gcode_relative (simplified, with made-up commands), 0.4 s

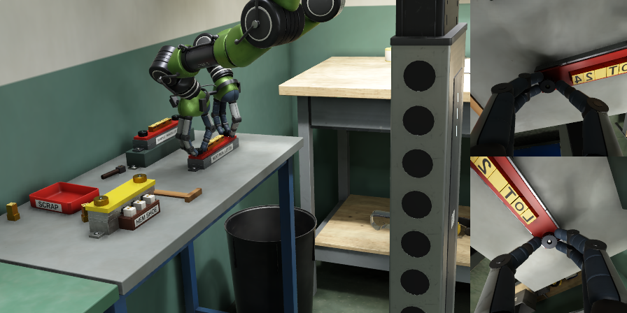R 449 -126 51, 1 0 -100, 86 -51 1, 20, tips 0 -19 146, 12 18 147, -12 18 147. L 451 47 52, 0 0 -100, -37 -93 0, 20, tips 0 20 145, 12 -17 147, -12 -18 147. Base. Camera -350 1433 519, 43 -85 -30, -90 -43 -6

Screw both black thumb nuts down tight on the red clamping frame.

T1 G91 G1 X-0.1 Y0.4 Z0.2 A0.4 B0.2 C3.1 S1.6
T1 M100 (thumb) 0.0 13.2 -6.9
T1 M100 (index) 0.0 -9.9 -4.8
T1 M100 (middle) 0.0 -9.6 -5.0
T2 G91 G1 X0.4 Y0.1 Z0.1 A-0.2 B0.2 C2.6 S1.3
T2 M100 (thumb) 0.0 -14.1 -6.5
T2 M100 (index) 0.0 12.9 -5.0
T2 M100 (middle) 0.0 10.0 -4.5
